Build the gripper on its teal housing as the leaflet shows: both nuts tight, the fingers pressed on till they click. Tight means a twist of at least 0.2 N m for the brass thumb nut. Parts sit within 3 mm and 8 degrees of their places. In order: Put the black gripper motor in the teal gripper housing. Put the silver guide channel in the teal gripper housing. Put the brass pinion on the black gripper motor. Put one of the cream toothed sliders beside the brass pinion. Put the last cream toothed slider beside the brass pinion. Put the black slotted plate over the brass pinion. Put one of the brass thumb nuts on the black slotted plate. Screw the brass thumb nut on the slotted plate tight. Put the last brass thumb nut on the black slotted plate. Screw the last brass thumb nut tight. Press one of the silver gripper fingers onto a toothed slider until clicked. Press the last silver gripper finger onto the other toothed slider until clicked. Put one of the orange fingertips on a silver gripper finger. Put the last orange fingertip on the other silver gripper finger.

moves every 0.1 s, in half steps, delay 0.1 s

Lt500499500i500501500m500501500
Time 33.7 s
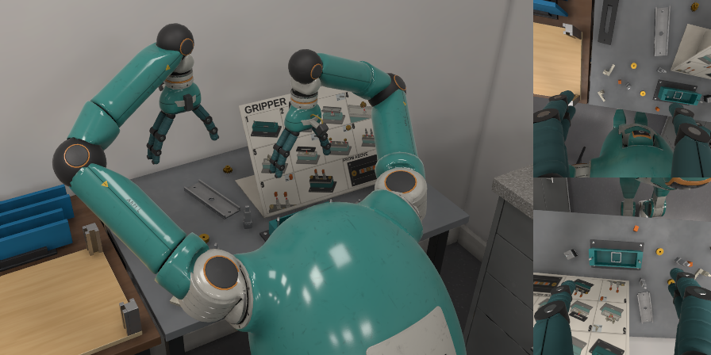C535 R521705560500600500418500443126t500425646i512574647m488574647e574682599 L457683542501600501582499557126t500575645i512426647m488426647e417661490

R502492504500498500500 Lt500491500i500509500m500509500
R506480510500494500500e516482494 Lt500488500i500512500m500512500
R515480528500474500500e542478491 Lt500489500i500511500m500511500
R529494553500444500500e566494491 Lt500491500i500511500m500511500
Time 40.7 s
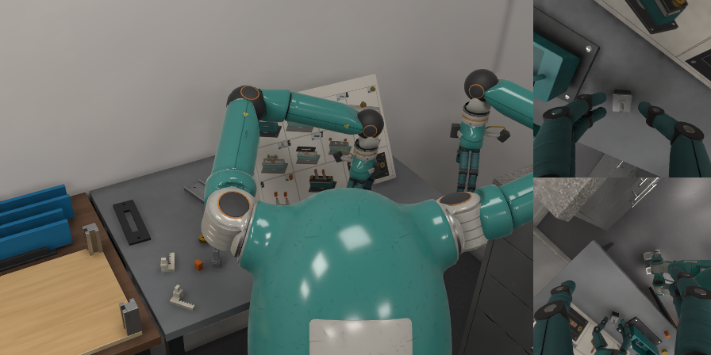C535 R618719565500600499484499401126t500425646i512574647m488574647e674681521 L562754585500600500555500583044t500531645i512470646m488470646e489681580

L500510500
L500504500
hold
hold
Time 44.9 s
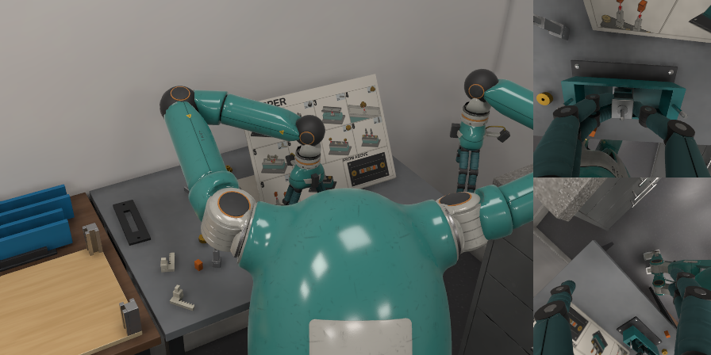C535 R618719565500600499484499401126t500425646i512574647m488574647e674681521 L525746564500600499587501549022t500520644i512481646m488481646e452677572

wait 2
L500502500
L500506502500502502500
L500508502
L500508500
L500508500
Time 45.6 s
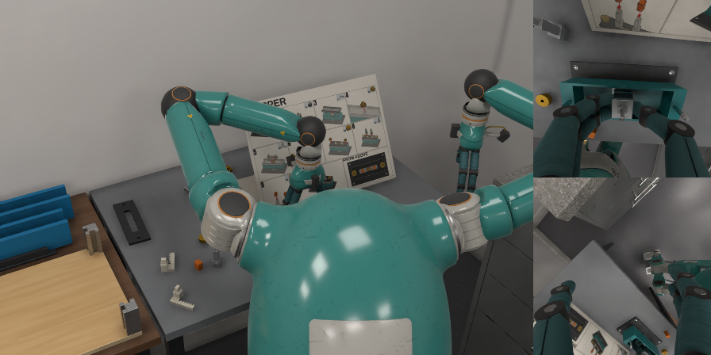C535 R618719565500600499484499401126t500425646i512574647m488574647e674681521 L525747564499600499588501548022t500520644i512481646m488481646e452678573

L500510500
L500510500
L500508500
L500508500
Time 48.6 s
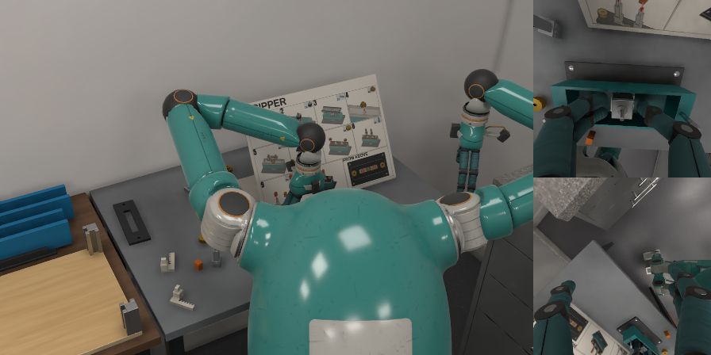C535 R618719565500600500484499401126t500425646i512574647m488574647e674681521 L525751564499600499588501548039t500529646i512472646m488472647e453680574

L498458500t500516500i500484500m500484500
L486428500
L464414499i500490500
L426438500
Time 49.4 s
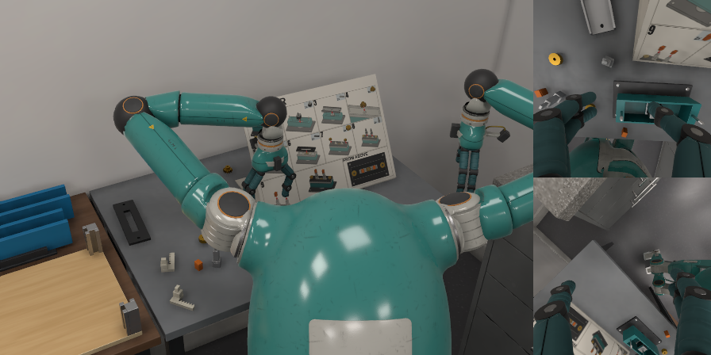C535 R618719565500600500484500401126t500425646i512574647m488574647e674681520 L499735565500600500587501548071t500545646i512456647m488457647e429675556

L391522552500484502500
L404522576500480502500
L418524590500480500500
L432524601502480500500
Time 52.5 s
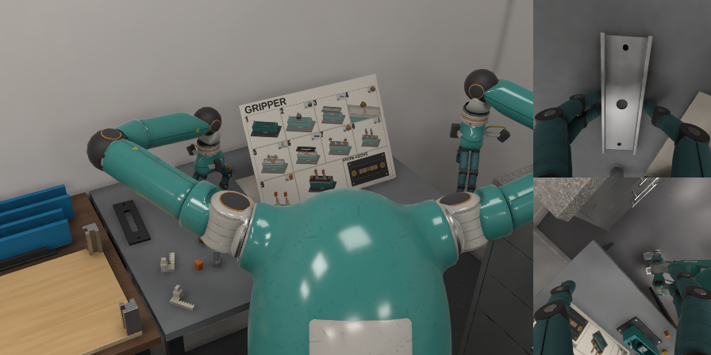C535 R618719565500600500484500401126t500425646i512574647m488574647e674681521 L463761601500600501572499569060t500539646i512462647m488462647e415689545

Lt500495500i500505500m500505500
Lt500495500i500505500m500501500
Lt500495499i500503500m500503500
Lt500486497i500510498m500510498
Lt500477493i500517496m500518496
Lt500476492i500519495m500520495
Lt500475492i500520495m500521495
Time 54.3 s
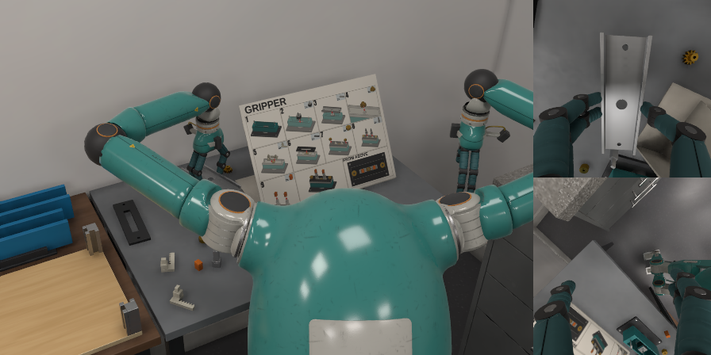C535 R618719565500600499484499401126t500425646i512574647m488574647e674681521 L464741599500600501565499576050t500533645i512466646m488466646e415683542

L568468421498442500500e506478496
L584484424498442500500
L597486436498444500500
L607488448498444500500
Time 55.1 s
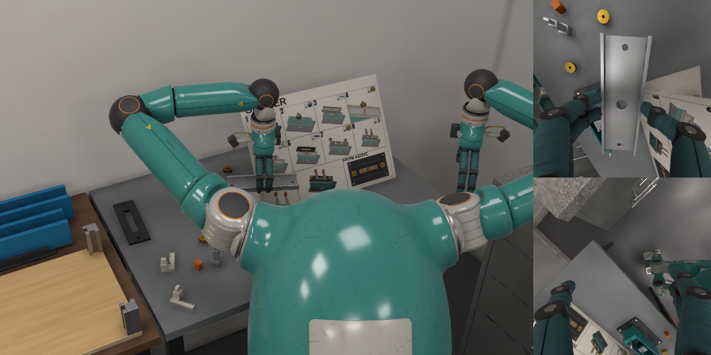C535 R618719565500600499484499401126t500425646i512574647m488574647e674681521 L501728573499600499484501599050t500533645i512466646m488466646e430672555

L601514462498448498500e591468546
L575534474498468498500
L544548485
L520538492500498498500
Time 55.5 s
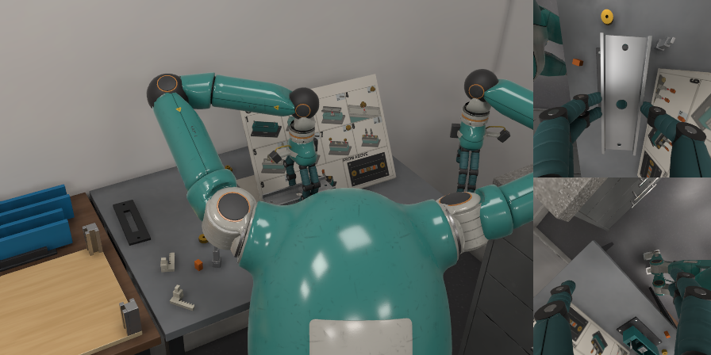C535 R618719565500600499484499401126t500425646i512574647m488574647e674681521 L522731565500600499452501587050t500533645i512466646m488466646e448666565

L506520498
L500508500
hold
hold
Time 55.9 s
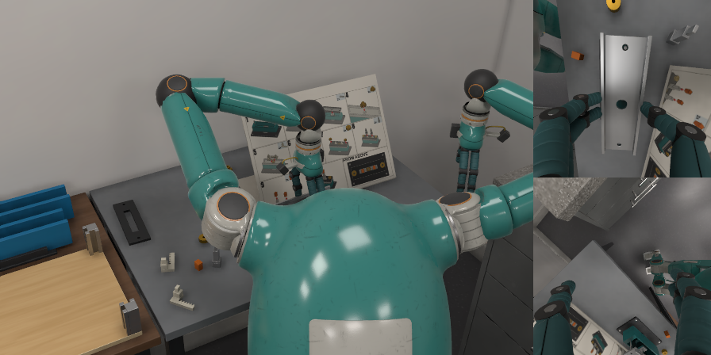C535 R618719565500600500484500401126t500425646i512574647m488574647e674681521 L525737564500600499451501587050t500533645i512466646m488466646e451668568

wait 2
L500500500
L500504500498502500500
L500508498
L500510498
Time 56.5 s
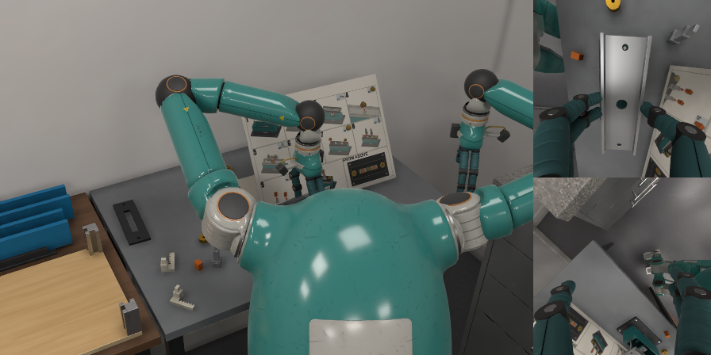C535 R618719565500600500484500401126t500425646i512574647m488574647e674681521 L525738564501600498451502587050t500533645i512466646m488466646e451669568

L500510500
L500510500
L500510500
L500510500
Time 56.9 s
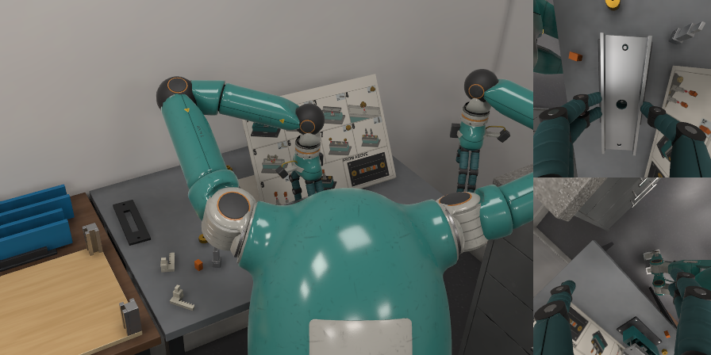C535 R618719565500600499484499401126t500425646i512574647m488574647e674681521 L525740564501600498451502587050t500533645i512466646m488466646e451670569

L500510500
L500510500
L500510500
L500510500
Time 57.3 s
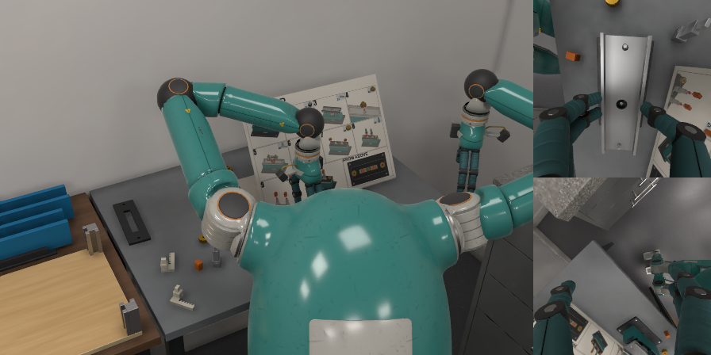C535 R618719565500600499484499401126t500425646i512574647m488574647e674681521 L525742564501600498452502587050t500533645i512466646m488466646e451671570

L500510500
L500510500
L500510500
L500510500
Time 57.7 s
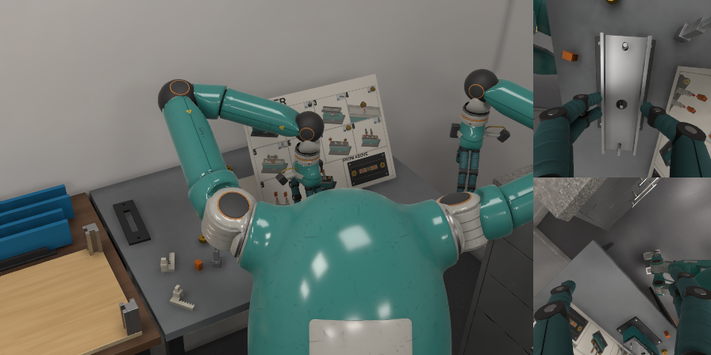C535 R618719565500600499484499401126t500425646i512574647m488574647e674681521 L525745564501600498451502587050t500533645i512466646m488466646e452672570

L500508500
hold
hold
Lt500484497i500518497m500518497
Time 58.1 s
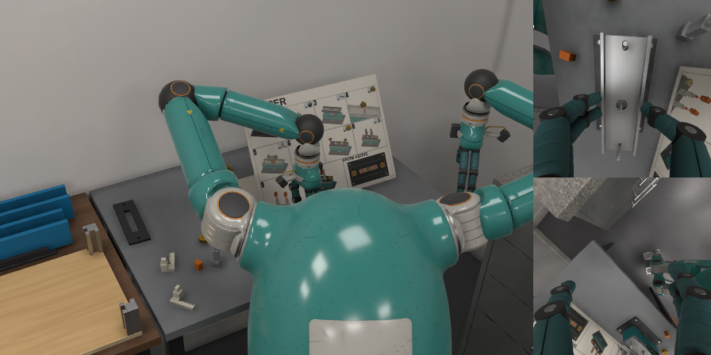C535 R618719565500600500484500401126t500425646i512574647m488574647e674681521 L525746564501600498451502587050t500533645i512466646m488466646e452673571

Lt500494502i500504502m500504502
L500502500t500517506i500482504m500487504
Lt500536502i500469502m500466502
Lt500538498i500465498m500462498
hold
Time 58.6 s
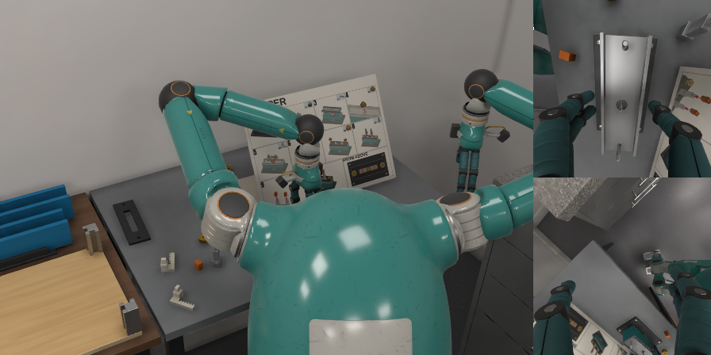C535 R618719565500600499484499401126t500425646i512574647m488574647e674681521 L525747564501600498451502587092t500556651i512446651m488446651e452673571

Lt500512496i500485496
Li500493498
hold
Lt500502499
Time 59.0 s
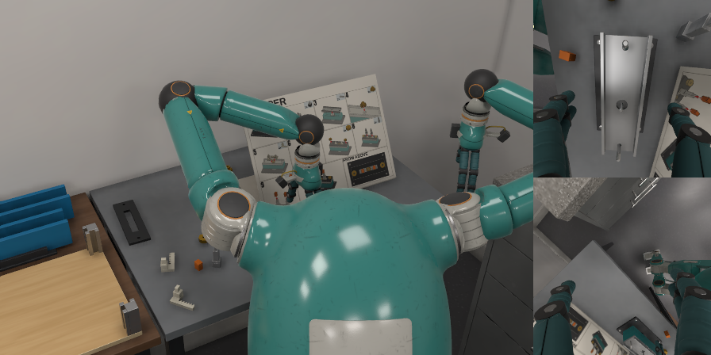C535 R618719565500600499484499401126t500425646i512574647m488574647e674681521 L525747564501600498452502587126t500574646i512427646m488427647e452673571

L500498500t500495500i500506500m500505500
L500492500t500488500i500513500m500512500
L500482500t500488500
L500468500t500490500i500511500m500511500
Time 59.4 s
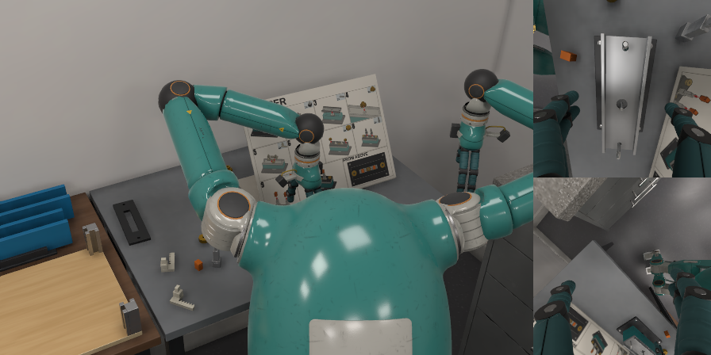C535 R618719565500600499484499401126t500425646i512574647m488574647e674681521 L525745564501600498451502587114t500567646i512436647m488435647e452673571

L500458500t500493500i500512500m500511500
L498454502t500494500i500512500m500511500e494474484
L494454502500504500500t500495500i500512500m500511500
L482456506500506500500t500494500i500512496m500511499
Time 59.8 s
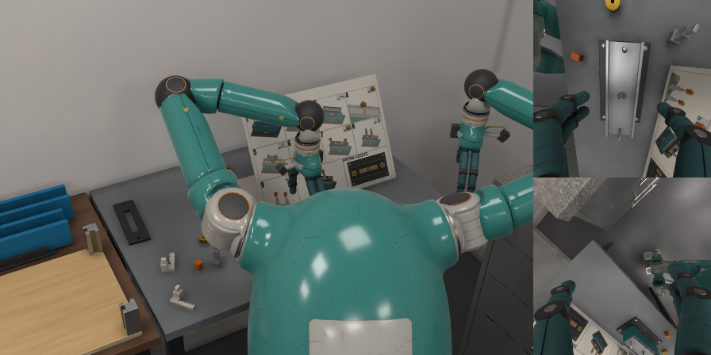C535 R618719565500600499484499401126t500425646i512574647m488574647e674681521 L524736564501600498452502588092t500557646i512449647m488447647e451669568

L472464509500508500500t500493499i500512491m500511494
L462478511500508500500t500492500i500513486m500512490
L456490513500510500500t500491498i500511487m500513485
L454498515500510502500t500491495i500511492m500511489
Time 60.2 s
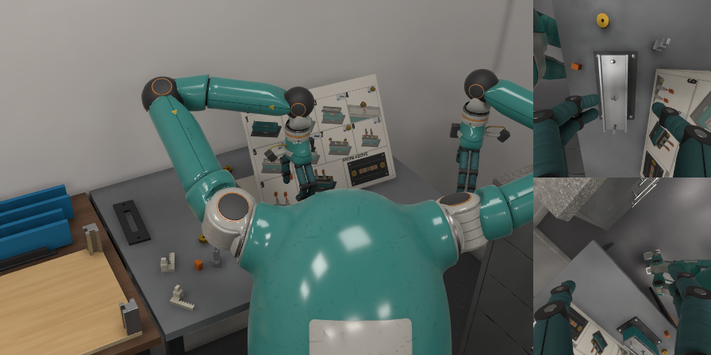C535 R618719565500600500484500401126t500425646i512574647m488574647e674681521 L518730566501600498457502590069t500549646i512465636m488462640e444667564

L454504515500508502500t500490492i500503497m500510493
L454508515500508500500t500490488i500503499m500503497
L454510515500510500500t500488488i500503500m500504499
L454510513500510500500t500490492
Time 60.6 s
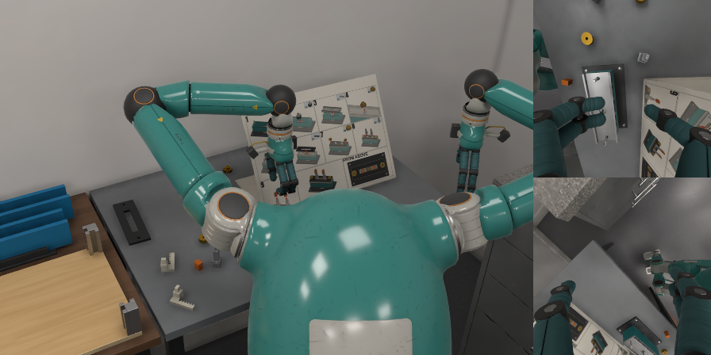C535 R618719565500600500484500401126t500425646i512574647m488574647e674681521 L507731570501600498464502593047t500536636i512472631m488472631e435670559

L454510513500508500500t500492496i500503500
L454510515500508500500t500501503i500502499e469510471
L454512515500508502500t500500502i500506498m500506498e469508471
L454510515500508502500t500499499i500501500m500501500e471508471
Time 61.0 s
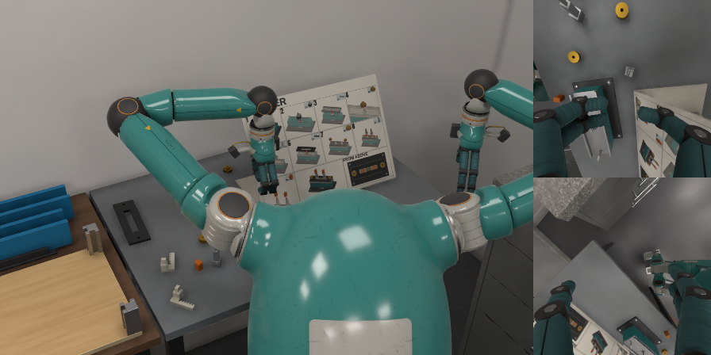C535 R618719565500600500484500401126t500425646i512574647m488574647e674681521 L497733573501600498470502595038t500529631i512475631m488475630e426674553

L454510513500510500500t500496497i500499500
L454510515500510500500m500498501
L454512515500508500500
L454512513500508500500
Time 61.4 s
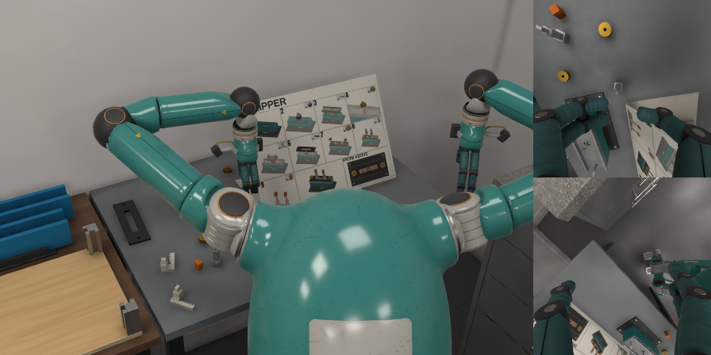C535 R618719565500600500484500401126t500425646i512574647m488574647e674681521 L487735576501600498477502597034t500527629i512475630m488476630e420676546

L454510513500508500500
L454510515500508502500
L454510515500510502500
L454510517500510500500
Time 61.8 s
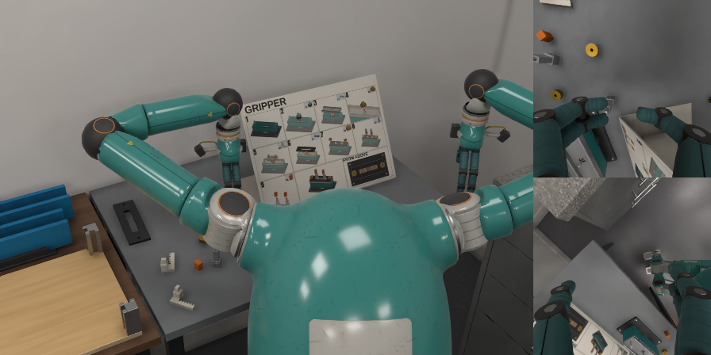C535 R618719565500600500484500401126t500425646i512574647m488574647e674681521 L477738579500600497483503599034t500526629i512475630m488476630e415679540

L456512517500508500500
L458512519500508500500
L457512523502508500500
L459512525502510500500
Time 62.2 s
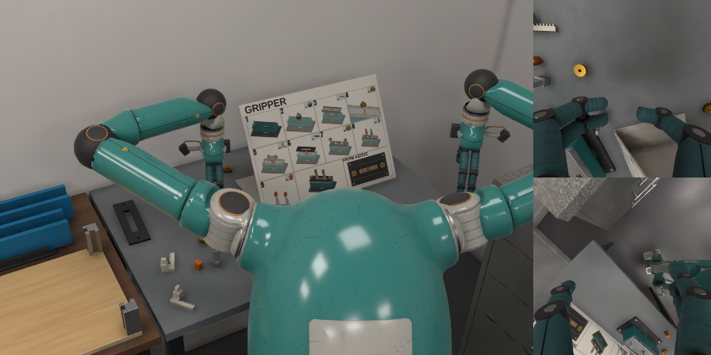C535 R618719565500600500484500401126t500425646i512574647m488574647e674681521 L467740583500600497490503599034t500526629i512475630m488476630e412681535

L461512527500510500500
L463512531500508500500
L467514535500508502500
L475514539500508502500
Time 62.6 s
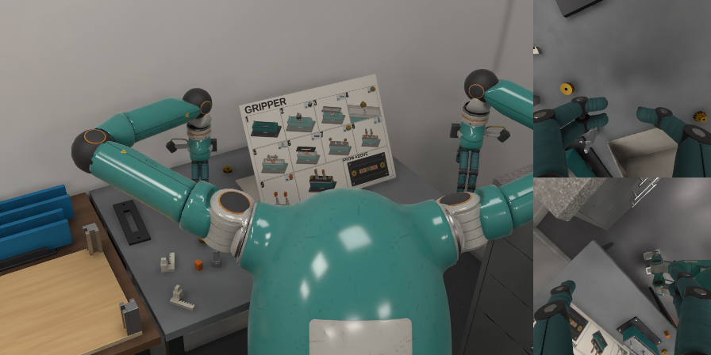C535 R618719565500600500484500401126t500425646i512574647m488574647e674681521 L458743589500600498497502600034t500526629i512475630m488476630e411683533

L483514542500510500500
L489512546502510500500e513500526
L497510548502508500500e517498532
L505508548500508500500
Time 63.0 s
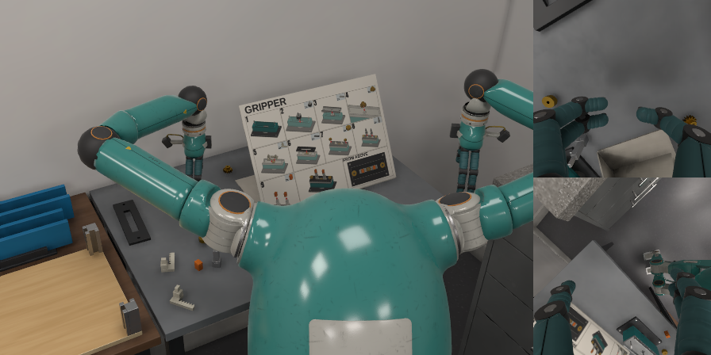C535 R618719565500600499484500401126t500425646i512574647m488574647e674681521 L455746599500600498504502600034t500526629i512475630m488476630e412684538

L509510548500508500500
L515510546500510500500
L519506544502510500500
L523506543502508500500
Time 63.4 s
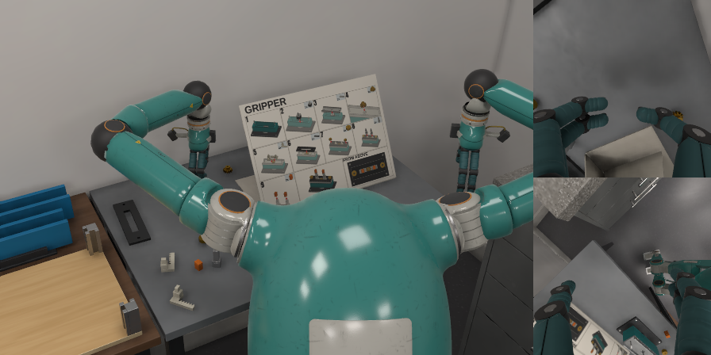C535 R618719565500600499484499401126t500425646i512574647m488574647e674681521 L457748609500600497511503599034t500526629i512475630m488476630e417685547

L525506543502508500500
L525506543500508500500
L525504543500508500500
L525506543502510500500
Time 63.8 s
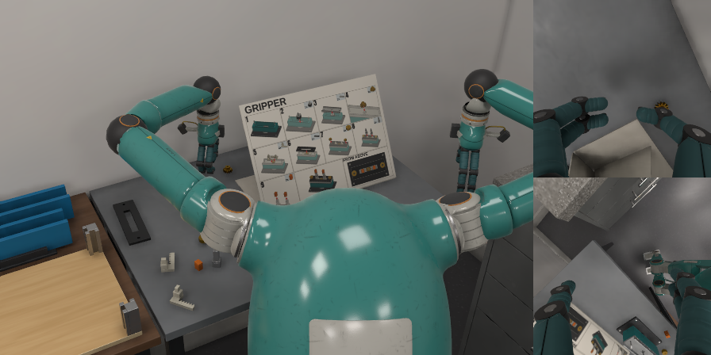C535 R618719565500600500484500401126t500425646i512574647m488574647e674681521 L463749619500600497517503598034t500526629i512475630m488476630e424687555

L523508543502510500500
L523508543500508500500e537502533
L525510543500508500500
L525514541502508500500
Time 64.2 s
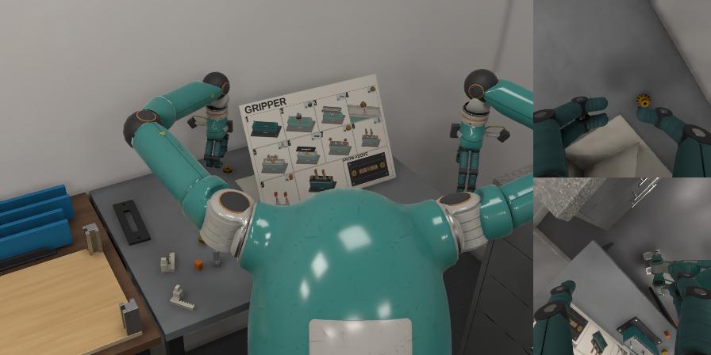C535 R618719565500600499484500401126t500425646i512574647m488574647e674681521 L468750628500600497524503597034t500526629i512475630m488476630e431688563

L521518536502506500500
L515520528
L510520518
L504514508
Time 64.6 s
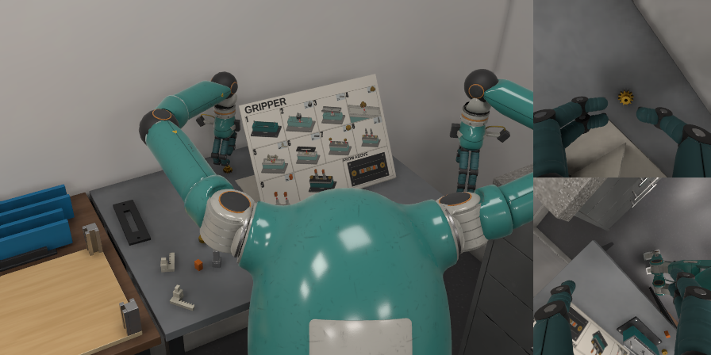C535 R618719565500600500484500401126t500425646i512574647m488574647e674681521 L472754635500600498527502596034t500526629i512475630m488476630e439691569

L502508502
hold
hold
hold
hold
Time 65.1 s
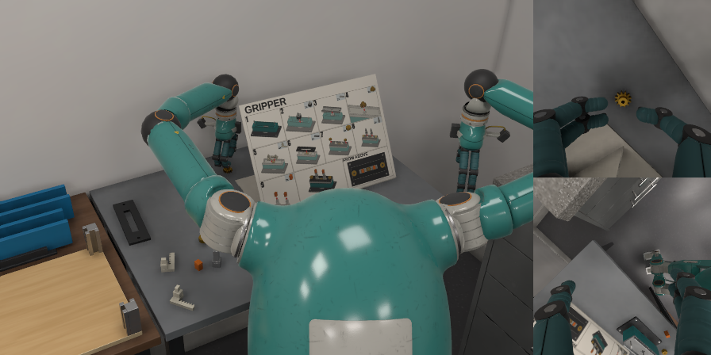C535 R618719565500600500484499401126t500425646i512574647m488574647e674681521 L473756636500600498527502596034t500526629i512475630m488476630e440692570

hold
L498512500
L498526500500502500500
L500536500
L500538500
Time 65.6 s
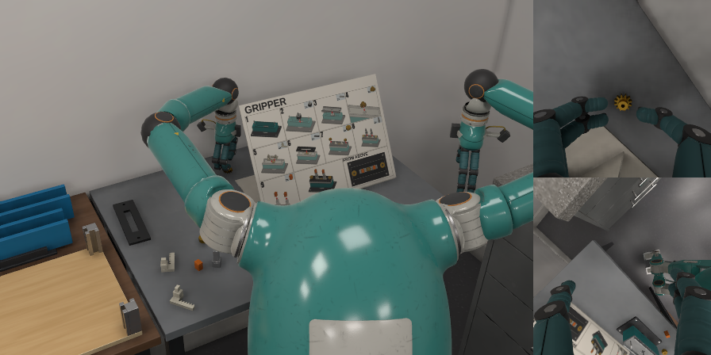C535 R618719565500600500484500401126t500425646i512574647m488574647e674681521 L472760636500600498528502596034t500526629i512475630m488476630e440693570

L500526500
L498514500
hold
hold
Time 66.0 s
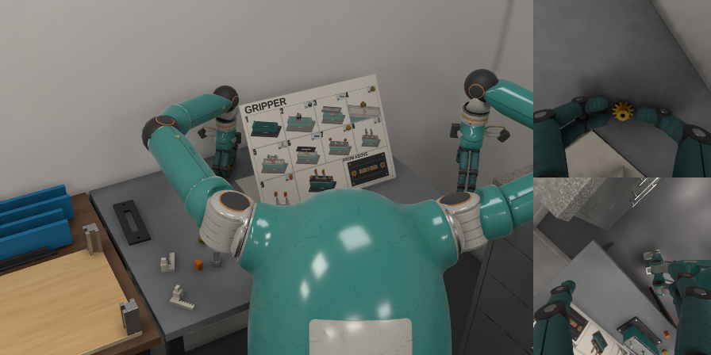C535 R618719565500600500484500401126t500425646i512574647m488574647e674681521 L472765636500600498528502596034t500526629i512475630m488476630e440696571

hold
Lt500495500i500505500m500505500
hold
L498500502m500505500
Lt500497500i500505500m500505500
L500500500i500505500m500505500
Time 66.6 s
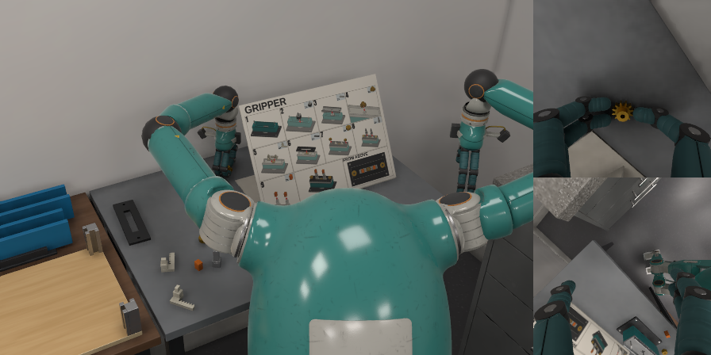C535 R618719565500600500484500401126t500425646i512574647m488574647e674681521 L472765636500600498528502596025t500522629i512479630m488480630e440696571

Lt500498500m500505500
Lt500500501i500505500m500505500
Lt500502500i500505500m500499500
Lm500499500
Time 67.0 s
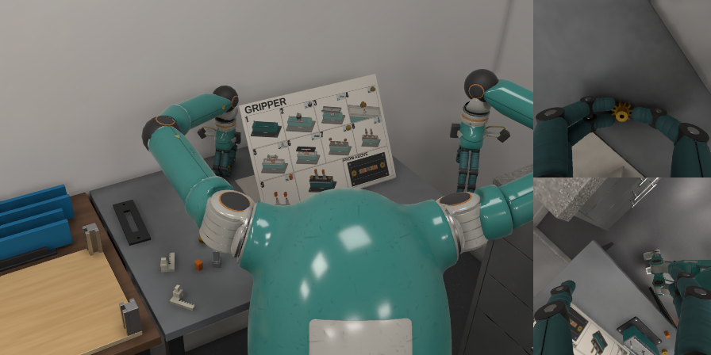C535 R618719565500600500484500401126t500425646i512574647m488574647e674681521 L472764636500600498528502596019t500520630i512484630m488484631e440696571

Lt500497499i500500499m500502499
Lt500495498i500500499m500504499
Lt500494498i500500499
Li500502499
